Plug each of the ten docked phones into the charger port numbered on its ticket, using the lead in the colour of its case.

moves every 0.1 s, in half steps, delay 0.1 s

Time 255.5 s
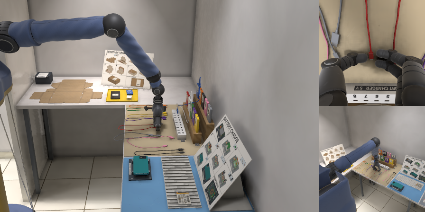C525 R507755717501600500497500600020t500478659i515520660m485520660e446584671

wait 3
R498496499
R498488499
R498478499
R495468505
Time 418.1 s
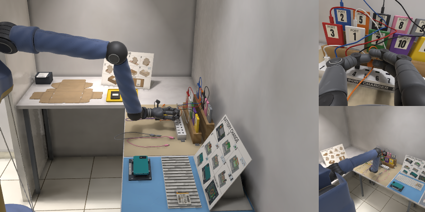C525 R540733731598505519520493402000t500487659i515502660m485512660e448618667

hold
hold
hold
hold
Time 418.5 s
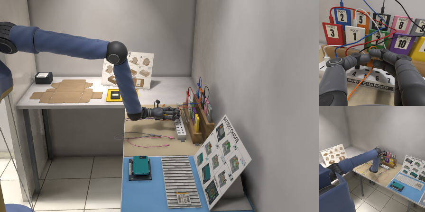C525 R540733731598505519520493402000t500487659i515502660m485512660e448618667

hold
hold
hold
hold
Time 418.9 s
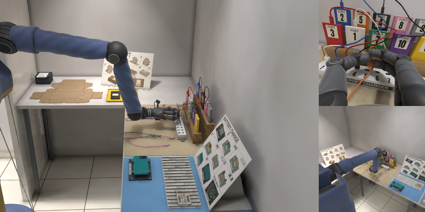C525 R540733731598505519520493402000t500487659i515502660m485512660e448618667

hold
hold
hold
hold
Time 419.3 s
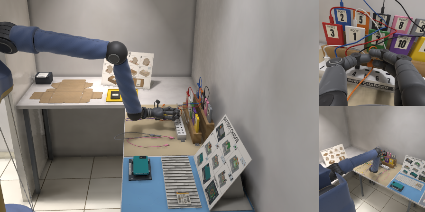C525 R540733731598505519520493402000t500487659i515502660m485512660e448618667

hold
R505502503507494504500
R512506507514488507500
R509502504512490505500m500496498
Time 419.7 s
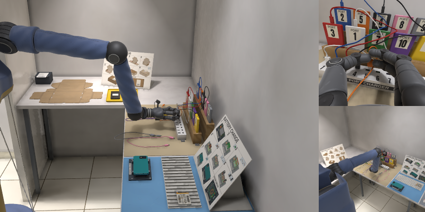C525 R541733731598506521521495402000t500487659i515502660m485512660e448618667

R500498502t500505497i500497498m500495498
Rt500504498i500498499m500496498
hold
hold
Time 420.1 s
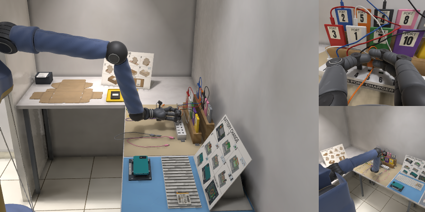C525 R542734732596508526526501403000t500487659i515501660m485512660e448617667

hold
R497494497
hold
R497494497
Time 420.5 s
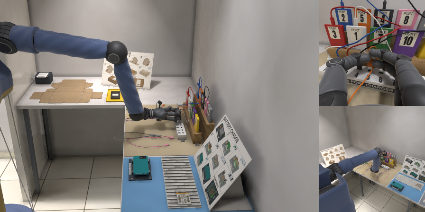C525 R542734732596508526526501403000t500487659i515502660m485512660e448617667

hold
hold
hold
R495498497500498500500
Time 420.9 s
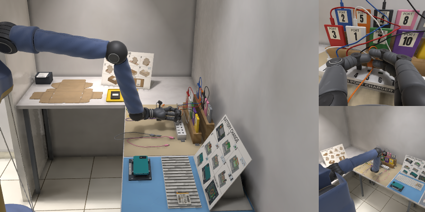C525 R542734732596508526526501403000t500487659i515502660m485512660e448617667

R491500496501494498500
R488502495501492498500
R488502495501490498500
R488502495501490498500
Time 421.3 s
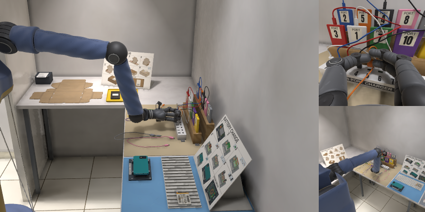C525 R541735732595507529529501404000t500487659i515502660m485512660e448618667

R488504495501492498500
R493502498
R498502499
R502498500
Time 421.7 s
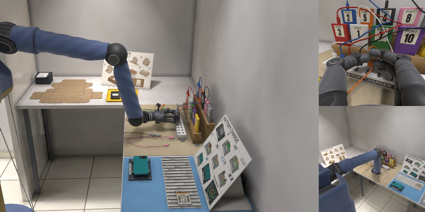C525 R540736731594506534534502406000t500487659i515502660m485512660e448620668

R506496501
R509496502
R507498502
R502500501
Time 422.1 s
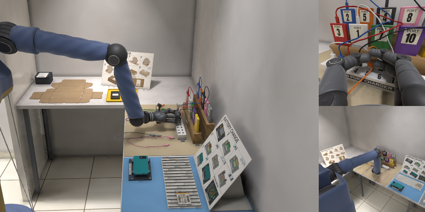C525 R541736732594506534534502406000t500487659i515502660m485512660e448621668

R500502500
R498504499
R496506499
R494508499t500505497i500497498m500495498
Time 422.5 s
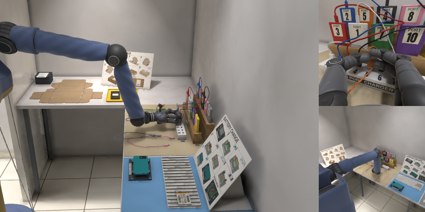C525 R543737732594505534534502406000t500486659i515502660m485512660e448622669

R494512499t500506497
R496512499t500507496
R496514499t500508495i500496497m500493497
R496516499
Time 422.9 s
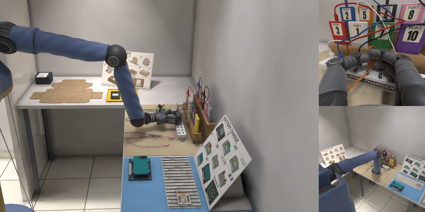C525 R542738732594505534534502406000t500486660i515501660m485512661e448623670

R498514499i500496497
R498496499
hold
hold
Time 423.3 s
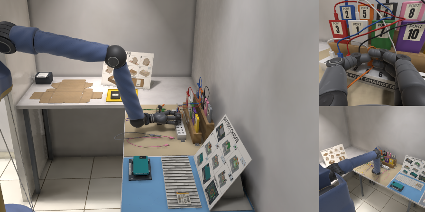C525 R542739732594506534534502406000t500486660i515500659m485513661e448624670

hold
hold
hold
R497498497i500497498
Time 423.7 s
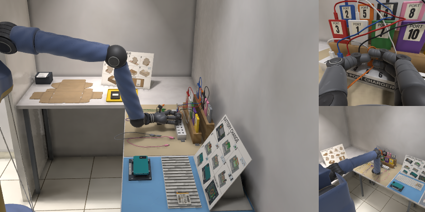C525 R542739732594506534534502406000t500486659i515500659m485513661e448623669

Rt500504496i500503499m500497497
Rt500496499i500513501m500504499
Rt500492501i500517501m500508500
Rt500491501i500517501
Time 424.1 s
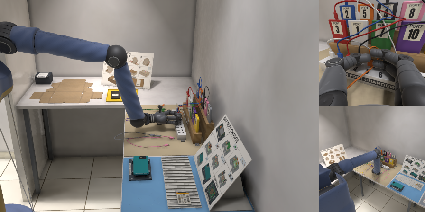C525 R542739732594506534534502406003t500485658i515507659m485514659e448623670

Rt500492501
Rt500494500i500505500m500502500
Rt500499499
Rt500501499
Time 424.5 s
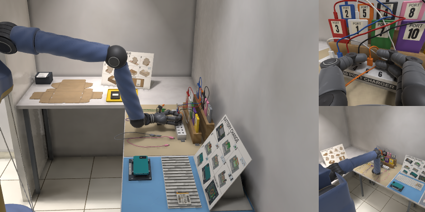C525 R542740732594506534534502406022t500476659i515521660m485520660e448624670

Rt500502500
hold
Rt500501500
R493494498
R480492495
R464490488
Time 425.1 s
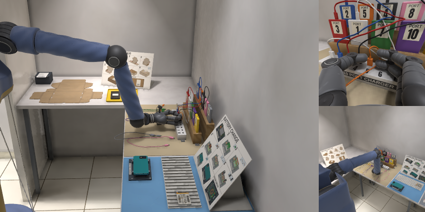C525 R542739732594506534534501406020t500478659i515521660m485520660e448623670

R448486482
R439480480499500502500
R443468485495500514500
R452456489494500526500
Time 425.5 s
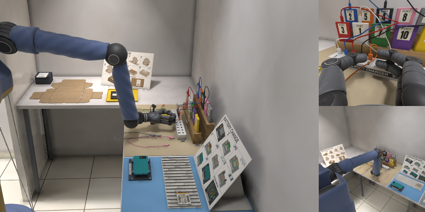C525 R531737728594509534534501406020t500478659i515521660m485520660e448620667

R457450492493498532500
R458450496492498535500
R465458509494500534500
R476466520496502534500
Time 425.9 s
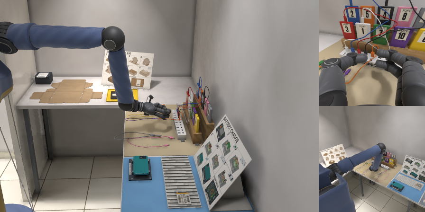C525 R522728727589531532533503406020t500478659i515521660m485520660e447596652

R482472529496504536500
R482472529496504536500
R482470527496504536500
R483472533497506538500
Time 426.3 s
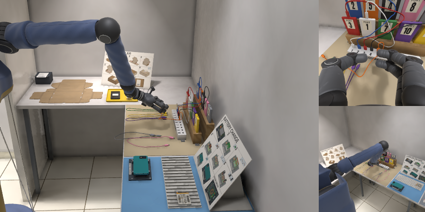C525 R518723733580552529529509405020t500478659i515521660m485520660e443584640

R490480544500510541500
R495490555502516543500
R498494560503520545500
R498496566501522547500
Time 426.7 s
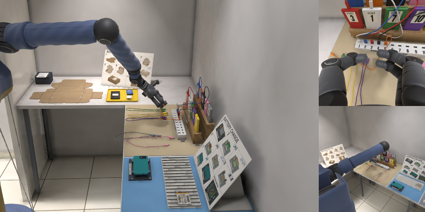C525 R515721743564573523517516403020t500478659i515521660m485520660e442584637

R497494579505536552500
R496494592508552558500
R495496598510562557500
R493498598510572551500
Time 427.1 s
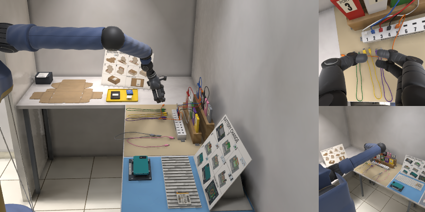C525 R514721760536592513480521404020t500478659i515521660m485520660e447596652

R491498597507580544500
R491498597505586536500
R491500597503592528500e492564671
R489514591501596520500e483558669
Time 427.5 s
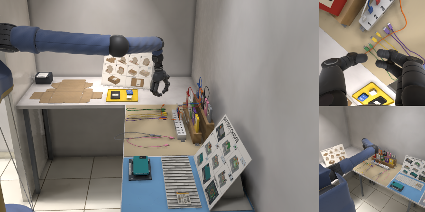C525 R512721780510599504424511435020t500478659i515521660m485520660e449612681

R492530593500608516500
R489560575498606511500
R493592541499602504500
R495602514499582502500
